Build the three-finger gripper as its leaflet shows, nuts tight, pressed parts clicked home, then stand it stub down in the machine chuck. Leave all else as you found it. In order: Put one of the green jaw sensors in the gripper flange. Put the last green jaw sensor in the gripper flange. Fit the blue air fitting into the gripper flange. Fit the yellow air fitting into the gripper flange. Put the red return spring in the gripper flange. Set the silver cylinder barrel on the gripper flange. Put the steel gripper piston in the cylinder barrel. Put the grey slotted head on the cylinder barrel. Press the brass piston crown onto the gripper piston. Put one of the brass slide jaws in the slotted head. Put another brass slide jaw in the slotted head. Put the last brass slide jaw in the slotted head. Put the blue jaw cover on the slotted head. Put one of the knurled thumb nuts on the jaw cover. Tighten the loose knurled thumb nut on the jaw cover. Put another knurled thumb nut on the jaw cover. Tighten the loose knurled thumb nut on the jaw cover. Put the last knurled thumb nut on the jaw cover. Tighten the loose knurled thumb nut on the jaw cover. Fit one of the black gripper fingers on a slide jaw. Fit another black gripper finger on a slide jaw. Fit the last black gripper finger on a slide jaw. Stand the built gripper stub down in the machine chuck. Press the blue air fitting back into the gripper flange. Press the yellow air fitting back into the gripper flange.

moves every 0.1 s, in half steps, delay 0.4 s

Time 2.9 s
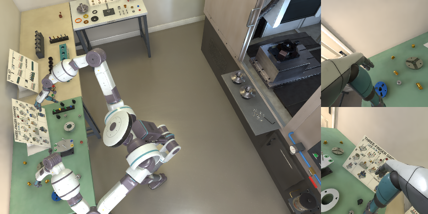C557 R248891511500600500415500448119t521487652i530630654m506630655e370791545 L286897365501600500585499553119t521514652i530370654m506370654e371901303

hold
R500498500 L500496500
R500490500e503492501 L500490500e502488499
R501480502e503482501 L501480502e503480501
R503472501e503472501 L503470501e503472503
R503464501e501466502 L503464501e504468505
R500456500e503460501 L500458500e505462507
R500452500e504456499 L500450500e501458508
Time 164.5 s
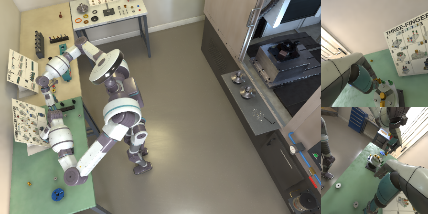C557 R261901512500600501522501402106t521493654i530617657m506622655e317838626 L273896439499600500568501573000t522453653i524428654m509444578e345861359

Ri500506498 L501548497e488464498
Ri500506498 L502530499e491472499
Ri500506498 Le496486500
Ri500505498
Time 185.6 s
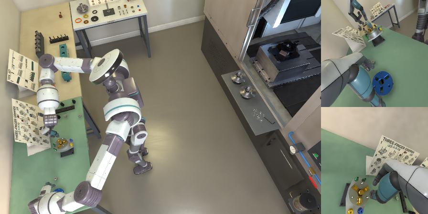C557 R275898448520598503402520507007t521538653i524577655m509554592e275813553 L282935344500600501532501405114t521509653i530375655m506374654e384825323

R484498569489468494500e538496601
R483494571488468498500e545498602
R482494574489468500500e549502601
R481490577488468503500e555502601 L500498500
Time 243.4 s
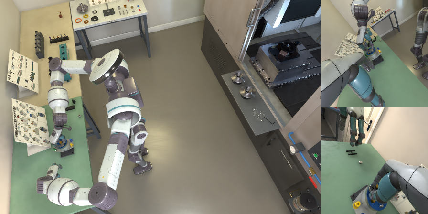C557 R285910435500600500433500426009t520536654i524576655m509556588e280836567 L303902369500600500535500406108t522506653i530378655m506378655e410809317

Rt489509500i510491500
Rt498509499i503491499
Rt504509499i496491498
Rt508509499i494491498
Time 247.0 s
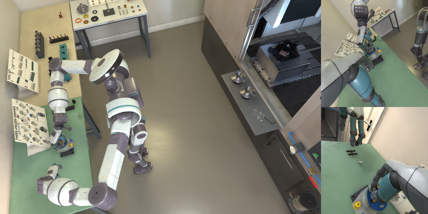C557 R285910435500600500433500426008t516537653i527575655m509556588e280837567 L303902369500600500535500406108t521506653i530378655m506378655e410809317

Rt492500500i509500500
Rt486505500i514495500
Rt485509500i514492500
Rt490509500i508492500
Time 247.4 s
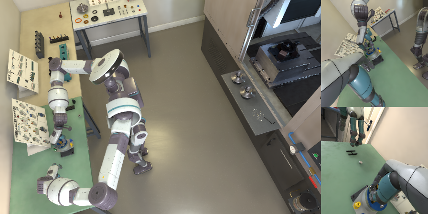C557 R286910435500600500433500426013t520534654i524579655m509556588e280836567 L303902369500600500535500406108t522506653i530378655m506378655e410809317

Rt499509499i501492499
Rt506509499i496491498
Rt508509499i495491498
Rt507504500i495494498
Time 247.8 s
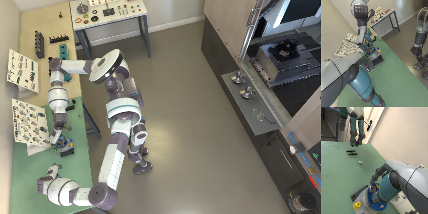C557 R286910434501600500433500426009t507536654i538576655m509556588e279836567 L303902369500600500535500406108t522506653i530378655m506378655e410809317

Rt507503500i495495498
Rt508502500i495496498
Rt510502499i495496498
Rt511503499i494496498
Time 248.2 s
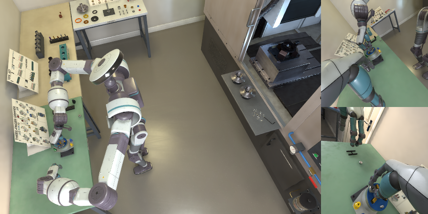C557 R286910434500600500433500426000t506545653i539569655m509556588e279836567 L303902369500600500535500406108t522506653i530378655m506378655e410809317

Rt512503498i493496497
Rt511505498i493495497
Rt510506498i494494497
Rt509507498i497493498
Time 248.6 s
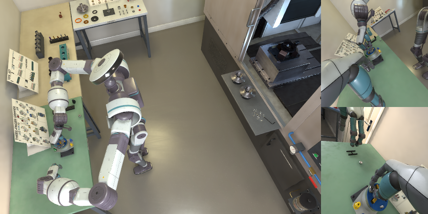C557 R286910434500600500433500426002t509542653i535572655m509556588e279836567 L303902369500600500535500406108t522506653i530378655m506378655e410809317

Rt504498500i498502500
Rt503495500i500505500
R502500499t501496500i501505500
Rt495498500i506502500
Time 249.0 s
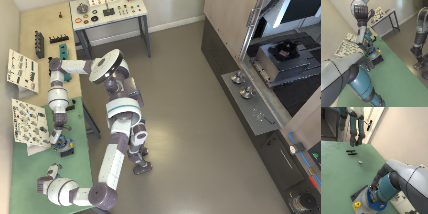C557 R285910435500600500433500426008t517537653i526575655m509556588e280836567 L303902369500600500535500406108t522506653i530378655m506378655e410809317

Rt488503500i512498500
Rt484508500i515493500
Rt488510500i511491500
Rt495509500i504491500
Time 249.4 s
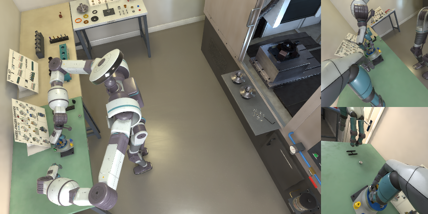C557 R286910435500600500433500426014t521533653i524579655m509556588e280836567 L303902369500600500535500406108t522506653i530378655m506378655e410809317

Rt503509500i497491499
Rt507509499i494491498
Rt508505500i495494498
Rt507503500i496495498
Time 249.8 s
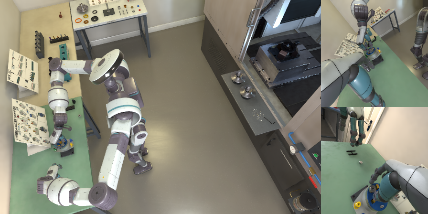C557 R286910434501600500433500426006t505539654i540574655m509556588e280836567 L303902369500600500535500406108t522506653i530378655m506378655e410809317

Rt508503500i496495498
Rt509502499i494496498
Rt510502499i493496498
Rt511503498i493496497
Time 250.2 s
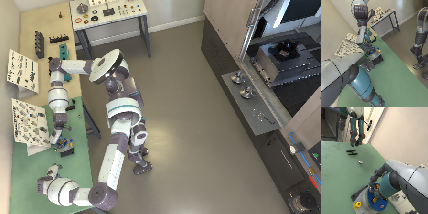C557 R286910434501600500433500426000t506545653i538569655m509556588e279837567 L303902369500600500535500406108t521506653i530378655m506378655e410809317

Rt511504498i493495497
Rt511506498i494494497
Rt510507498i496493498
Rt504499500i497501500
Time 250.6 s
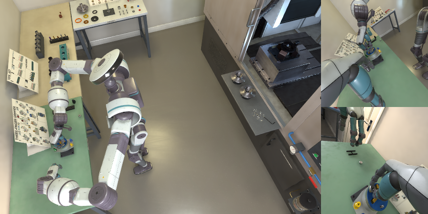C557 R286910434500600500433500426003t510541653i533573656m509556588e280837567 L303902369500600500535500406108t521506653i530378655m506378655e410809317

Rt502496500i499504500
Rt501496500i500505500
Rt497497500i504503500
Rt490501500i510499500
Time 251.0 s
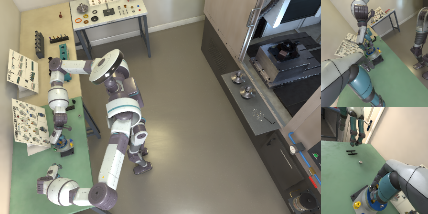C557 R285911435500600500433500426009t519537653i525576655m509556588e280837567 L303902369500600500535500406108t522506653i530378655m506378655e410809317

Rt485506500i514494500
Rt486509500i514491500
Rt493509500i507492500
Rt500509500i500492499
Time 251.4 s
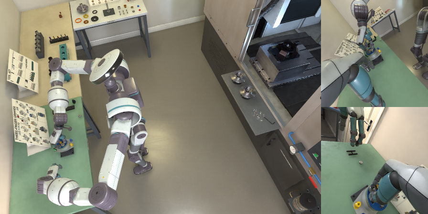C557 R286910434500600500433500426015t520533653i525580655m509556588e280837567 L303902369500600500535500406108t522506653i530378655m506378655e410809317

Rt506509499i495491498
Rt507508499i494491498
Rt507504500i495494498
Rt507503500i495495498
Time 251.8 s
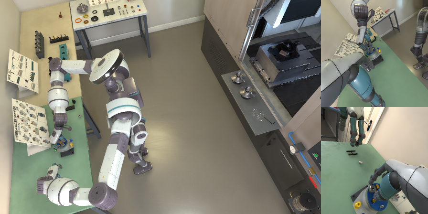C557 R286910434501600500433500426004t504540654i541572655m509556588e279836567 L303902369500600500535500406108t522506653i530378655m506378655e410809317

Rt509502500i495496498
Rt510502499i494496497
Rt511503498i494496497
Rt511504498i493495497
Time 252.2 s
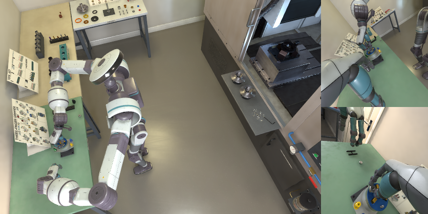C557 R286910434501600500433500426000t506545653i538569656m509556588e279837567 L303902369500600500535500406108t522506653i530378655m506378655e410809317

Rt511505498i494494497
Rt510506498i494493498
Rt508507498i497493498
Rt503498500i498503500
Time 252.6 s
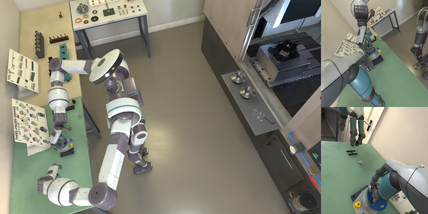C557 R286910434501600500433500426004t511540653i532574655m509556588e280837567 L303902369500600500535500406108t521506653i530378655m506378655e410809317

Rt501495500i500505500
Rt499496500i502505500
Rt493499500i507501500
Rt487504500i513496500
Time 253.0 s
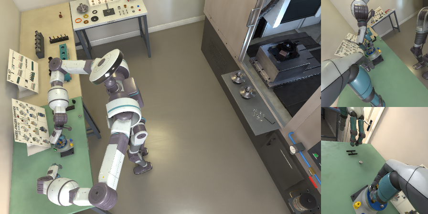C557 R286911435500600500433500426009t519537653i524576655m509556588e280837567 L303902369500600500535500406108t522506653i530378655m506378655e410809317

Rt485509500i515492500
Rt489510500i510491500
Rt497509499i503492499
Rt504509499i496491498
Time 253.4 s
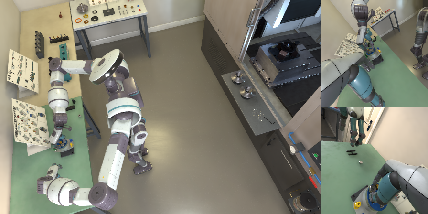C557 R286910435500600500433500426016t518532653i526580655m509556588e280837567 L303902369500600500535500406108t522506653i530378655m506378655e410809317

Rt507509499i494491498
Rt507504501i495494499
hold
Rt507503500
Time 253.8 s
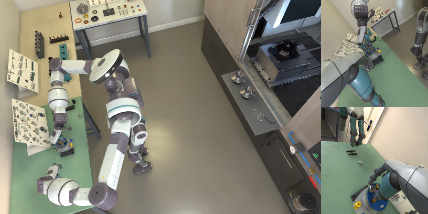C557 R286910435501600500433500426001t504542654i541571655m509556588e280836567 L303902369500600500535500406108t522506653i530378655m506378655e410809317

Ri497495498
Rt507503499
Ri496495497
Rt507503500
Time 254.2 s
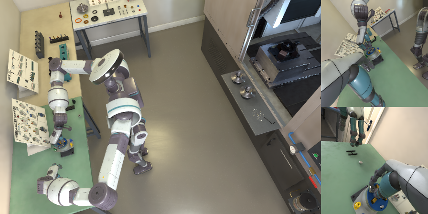C557 R286910434500600500433500426000t507545654i537570656m509556588e279836567 L303902369500600500535500406108t522506653i530378655m506378655e410809317

Ri496494498
Rt507504500i497494498
Rt500498500i500500499
Rt498496500i503502500
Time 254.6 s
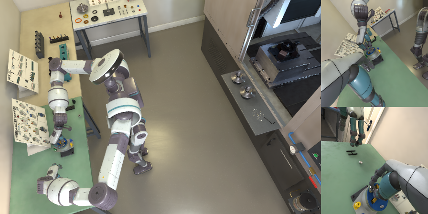C557 R286910434501600500433500426000t508543653i536571656m509556588e279836567 L303902369500600500535500406108t522506653i530378655m506378655e410809317

Rt497496500
Rt496498500i503501500
Rt496500500i503499500
Rt496502500i504497500
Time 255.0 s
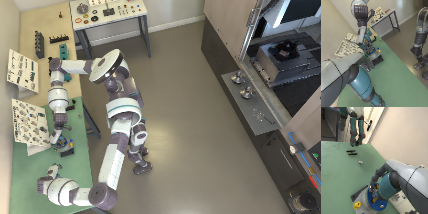C557 R286910435500600500433500426003t510542654i534573655m509556588e280836567 L303902369500600500535500406108t521506653i530378655m506378655e410809317

Rt496503500
Rt499504500i500495499
Rt504507499i497493498
Rt507509499i494491498
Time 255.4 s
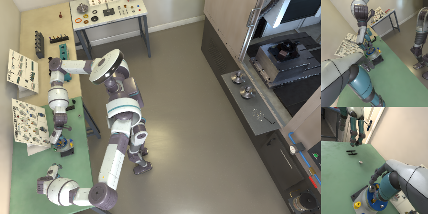C557 R286910435501600500433500426006t506539654i538575655m509556588e280836567 L303902369500600500535500406108t522506653i530378655m506378655e410809317

Rt508505500i495494499
hold
hold
hold
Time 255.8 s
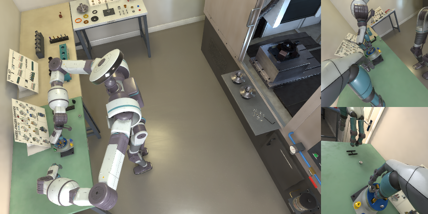C557 R286910435501600500433500426000t504544654i540570655m509556588e279836567 L303902369500600500535500406108t522506653i530378655m506378655e410809317

Rt506504500
hold
Ri497494498
hold
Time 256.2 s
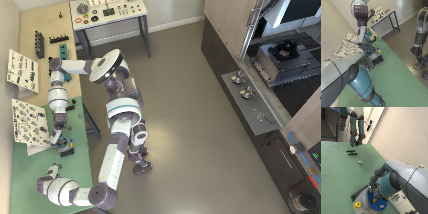C557 R286910434500600500433500426000t507545654i538570656m509556588e280836567 L303902369500600500535500406108t522506653i530378655m506378655e410809317

hold
Rt505506499i498493497
Rt502503499i500496498
Rt497499500i502500499
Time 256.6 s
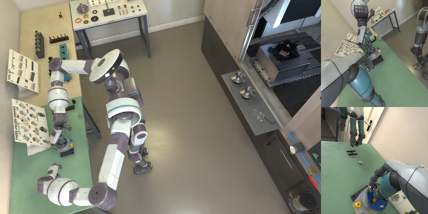C557 R286910434501600500433500426000t507544654i537570656m509556588e280836567 L303902369500600500535500406108t522506653i530378655m506378655e410809317

Rt496497500i503502500
Rt499494500i500504500
Rt506492500i494507500
Rt512490500i488508500
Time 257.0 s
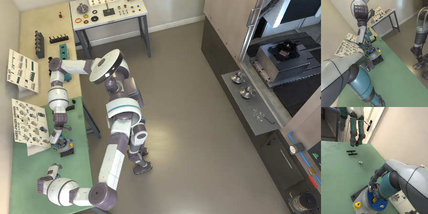C557 R286910434501600500433500426000t507544653i538570655m509556588e280836567 L303902369500600500535500406108t522506653i530378655m506378655e410809317

Rt514492500i486507500
Rt499501500i501500500
Rt503500500i496502500m500499504
Rt505500500i496503500m500499505
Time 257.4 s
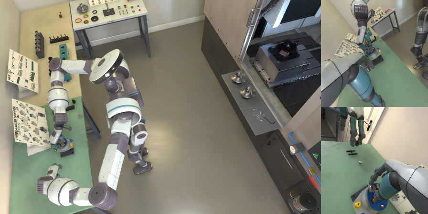C557 R286910435500600500433500426005t506540653i538574655m509556588e280837567 L303902369500600500535500406108t521506653i530378655m506378655e410809317

hold
Ri496502500
Rt501503500i499499500
Rt500506500i500495500
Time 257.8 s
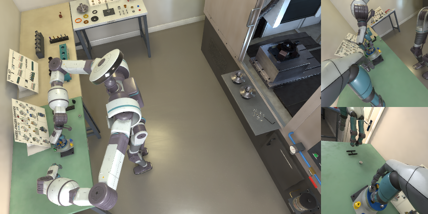C557 R286910435500600500433500426012t514535654i530579655m509555589e280837567 L303902369500600500535500406108t522506653i530378655m506378655e410809317

Rt500506500i501494500
Rt500501500i501494500
Rt500500499i500494500
Rt500505499i500497499
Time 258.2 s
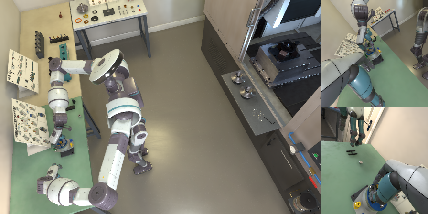C557 R286910435500600500433500426014t521535654i523582655m509555593e280837567 L303902369500600500535500406108t522506653i530378655m506378655e410809317

Rt501510498i501494498m500500498
Rt501512498i501494498m500499496
hold
Rt501510498m500500496
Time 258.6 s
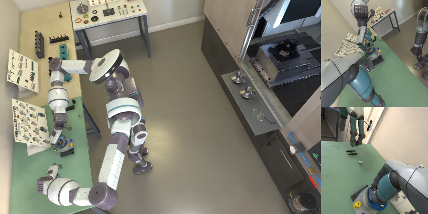C557 R286910435500600500433500426010t521535654i524577656m509555593e280836567 L303902369500600500535500406108t522506653i530378655m506378655e410809317

Ri501493498m500500496
Rm500500496
hold
Rm500500496
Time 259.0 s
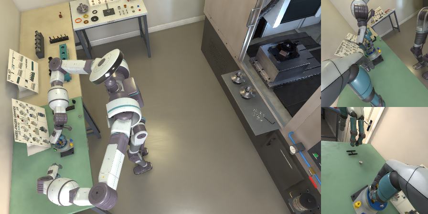C557 R286910435501600500433500426008t521537654i524577655m509554589e280836567 L303902369500600500535500406108t522506653i530378655m506378655e410809317

hold
Rm500500496
hold
Rm500501497
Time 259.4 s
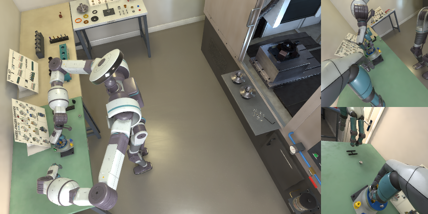C557 R286910435501600500433500426008t521537654i524577655m509554585e280836567 L303902369500600500535500406108t522506653i530378655m506378655e410809317

hold
hold
hold
hold
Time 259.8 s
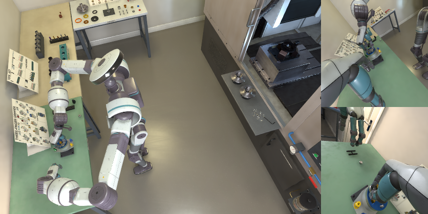C557 R286910435501600500433500426008t521537654i524577655m509554580e280836567 L303902369500600500535500406108t522506653i530378655m506378655e410809317

hold
Rt501506499i501495499m500500501
Rt500497500i500503500m500500502
Rt499495500i501505500m500500503
Rt494497500i505503500m500500504
Rt488502500i512499500
Rt484507500i515493500m500500503
Rt487509500i512491500
Rt494509499i504492499m500500502
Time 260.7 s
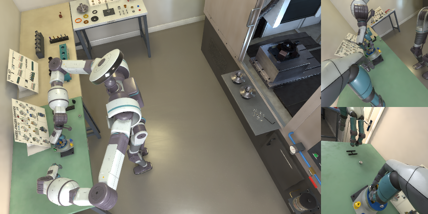C557 R286910435500600500433500426014t521534654i524580655m509555581e280836567 L303902369500600500535500406108t522506653i530378655m506378655e410809317

Rt503509499i498491498
Rt507510499i494491498
Rt508505500i495494499m500500501
hold
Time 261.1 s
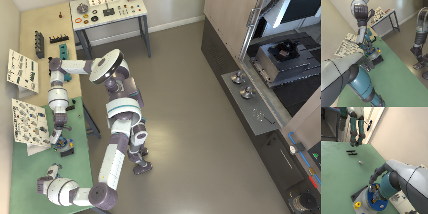C557 R286910434501600500433500426004t504540654i541573655m509555585e279836567 L303902369500600500535500406108t521506653i530378655m506378655e410809317

Rt508502500i496495498m500500501
Rt509502500i495496498
Rt511502499i494496497
Rt511503499i493496498
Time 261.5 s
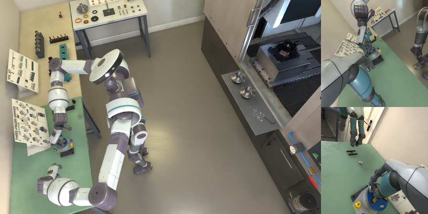C557 R286910434501600500433500426000t507545654i537570655m509555586e279837567 L303902369500600500535500406108t521506653i530378655m506378655e410809317

Rt512504499i493495498
Rt512505499i494494498m500500501
Ri495494498
Rt506499500i497501500
